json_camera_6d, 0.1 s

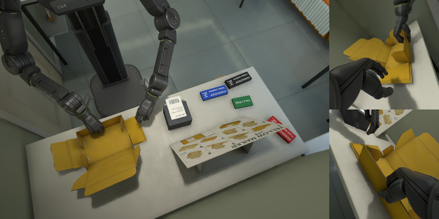R -318 90 991, 0 39 92, 72 64 -27, 0, tips 13 33 103, 18 45 105, 4 41 105, -10 34 99, -23 40 92. L -111 37 979, -14 57 81, 50 -67 55, 31, tips 12 -18 104, 20 -61 105, 5 -61 105, -8 -34 55, -18 -33 49. Base. Camera 1740, 0 -39 -92
{"right": {"position": [-0.318, 0.090, 0.991], "rotation": [0.695, -0.662, 0.281, 0.719, 0.640, -0.270], "gripper": 0.000, "thumb": [0.013, 0.033, 0.103], "index": [0.018, 0.045, 0.105], "middle": [0.004, 0.041, 0.105], "ring": [-0.010, 0.034, 0.099], "little": [-0.023, 0.040, 0.092]}, "left": {"position": [-0.111, 0.037, 0.979], "rotation": [-0.853, -0.485, 0.195, 0.504, -0.665, 0.551], "gripper": 0.031, "thumb": [0.012, -0.018, 0.104], "index": [0.020, -0.061, 0.105], "middle": [0.005, -0.061, 0.105], "ring": [-0.008, -0.034, 0.055], "little": [-0.018, -0.033, 0.049]}, "base": [0.000, 0.000, 0.000]}

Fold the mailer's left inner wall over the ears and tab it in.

{"right": {"position": [-0.318, 0.090, 0.994], "rotation": [0.693, -0.664, 0.281, 0.721, 0.640, -0.265], "gripper": 0.000, "thumb": [0.008, 0.061, 0.088], "index": [0.015, 0.020, 0.091], "middle": [0.004, 0.040, 0.104], "ring": [-0.009, 0.031, 0.097], "little": [-0.024, 0.041, 0.092]}, "left": {"position": [-0.107, 0.019, 0.996], "rotation": [-0.930, -0.341, 0.135, 0.356, -0.755, 0.551], "gripper": 0.038, "thumb": [0.012, -0.014, 0.104], "index": [0.020, -0.065, 0.105], "middle": [0.005, -0.065, 0.105], "ring": [-0.008, -0.034, 0.056], "little": [-0.018, -0.033, 0.050]}, "base": [0.000, 0.000, 0.000]}
